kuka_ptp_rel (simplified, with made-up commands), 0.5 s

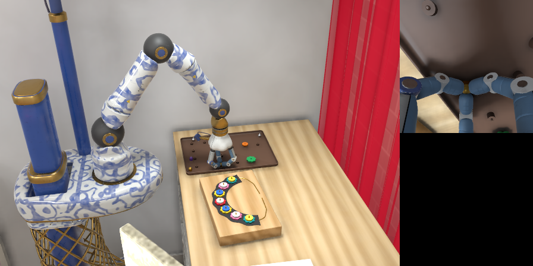R joints -10 30 0 118 1 31 -26, 459 67 849, 1 1 -100, 82 57 1, 8, tips 0 -12 132, 11 6 132, -10 5 132. Torso joints 522. Base. Camera 245 -1366 1871, 8 85 -52, 99 -12 -4

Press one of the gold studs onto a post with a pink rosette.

PTP_REL {A1 0.08, A2 -2.14, A3 0.01, A4 -0.10, A5 -0.08, A6 2.24, A7 -0.01}
GRIP(0.0)
